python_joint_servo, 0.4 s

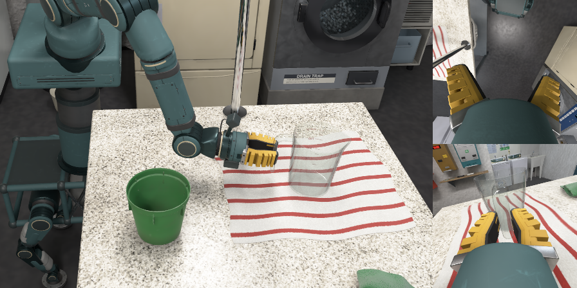R joints 57 47 3 103 133 67 1, 533 -579 91, 98 -20 -8, -20 -98 0, 19. L joints -46 14 -4 95 -14 85 45, 393 -18 460, 0 0 -100, 0 100 0, 87. Torso joints 179. Camera 239 -1486 848, 14 77 -62, 99 -13 6
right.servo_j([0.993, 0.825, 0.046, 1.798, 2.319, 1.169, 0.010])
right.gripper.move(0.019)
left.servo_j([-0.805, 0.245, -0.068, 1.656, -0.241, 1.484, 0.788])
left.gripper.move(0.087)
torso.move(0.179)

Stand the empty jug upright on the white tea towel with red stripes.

right.servo_j([0.991, 0.822, 0.046, 1.804, 2.332, 1.162, 0.006])
right.gripper.move(0.053)
